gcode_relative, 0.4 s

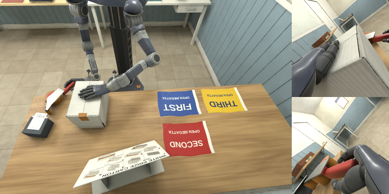R 520 -201 818, 99 -9 7, -10 -99 6, 40, tips 15 21 124, 21 77 125, 4 75 125, -12 75 122, -27 76 109. L 584 104 937, 24 -39 -89, -46 76 -46, 29, tips 51 -105 74, 27 -143 96, 4 -153 102, -18 -145 97, -40 -123 85. Base. Camera 994 550 1745, -53 -13 -84, -29 96 3

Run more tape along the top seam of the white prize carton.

T1 G91 G1 X10.1 Y-1.1 Z0.5 A0.0 B0.0 C0.0 S27.8
T1 M100 (thumb) -0.6 -1.1 0.6
T1 M100 (index) 0.1 -2.8 0.0
T1 M100 (middle) 0.0 -2.5 0.0
T2 G91 G1 X0.0 Y0.0 Z0.0 A0.0 B0.0 C0.0 S28.7
